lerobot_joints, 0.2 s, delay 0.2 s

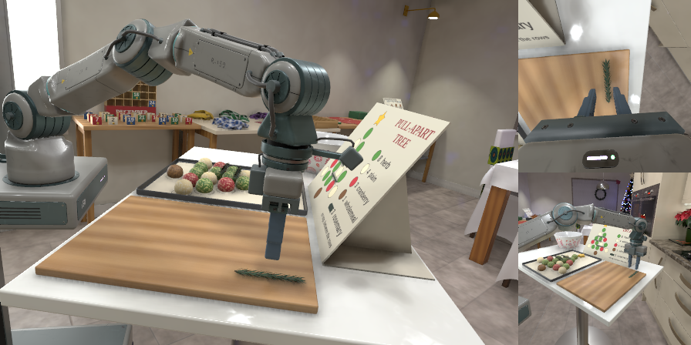R joints 34 60 -30 45 26 80 -39, 545 -488 68, -1 0 -100, -27 -96 0, 31. Torso joints 507. Base. Camera 412 -912 303, 22 93 -28, 97 -20 10
{"j1.pos": 34.0, "j2.pos": 59.7, "j3.pos": -30.3, "j4.pos": 45.4, "j5.pos": 25.8, "j6.pos": 80.2, "j7.pos": -39.4, "grip.pos": 29, "t1.pos": 507.2, "forward.pos": 0.0, "left.pos": 0.0, "turn_left.pos": 0.0}

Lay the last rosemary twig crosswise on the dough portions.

{"j1.pos": 34.7, "j2.pos": 61.0, "j3.pos": -29.7, "j4.pos": 45.0, "j5.pos": 26.0, "j6.pos": 78.7, "j7.pos": -40.7, "grip.pos": 29, "t1.pos": 507.2, "forward.pos": 0.0, "left.pos": 0.0, "turn_left.pos": 0.0}
